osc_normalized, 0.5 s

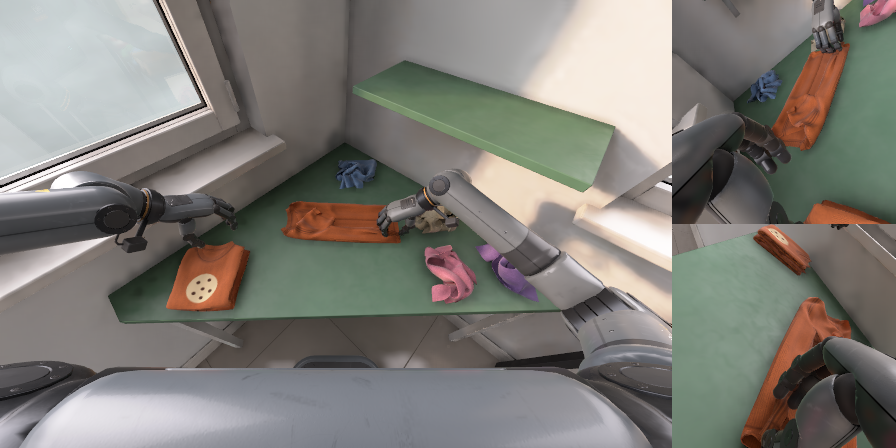R 511 -181 818, -1 0 -100, 8 100 0, 31, tips 17 23 124, 26 71 125, 6 71 124, -15 71 121. L 418 288 953, 0 -1 -100, -72 70 -1, 62, tips 17 -7 123, 27 -86 125, 6 -86 125, -16 -86 121. Base. Head 0 54. Camera 123 0 1401, 58 0 -81, 0 -100 0

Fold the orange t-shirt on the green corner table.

[0.106, 0.000, -0.072, 0.001, 0.002, 0.014, 0.36, 0.000, 0.000, 0.000, 0.000, 0.000, 0.000, 0.000, 0.000, 0.000, 0.000, 0.000, 0.000, 0.000, 0.000, 0.000, 0.000, 0.000, 0.000, -0.30, 0.000, 0.000, 0.000, 0.000, 0.000, 0.000, 0.000, 0.000, 0.000, 0.000, 0.000, 0.000, 0.000, 0.000, 0.000, 0.000, 0.000]
